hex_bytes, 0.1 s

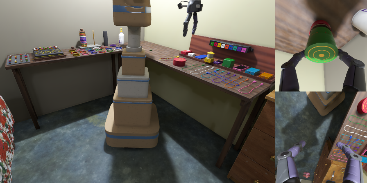R 280 109 856, 0 100 0, 65 0 76, 89, tips 0 -53 146, 0 53 146. L -18 263 1929, 14 93 35, -92 0 39, 84, tips 0 52 146, 0 -49 146. Base. Camera 1142, 1 49 87, 100 -3 0

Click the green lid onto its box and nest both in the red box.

8008008008008008004A880080080080080080081B800850800800800747800800800800800800800800800
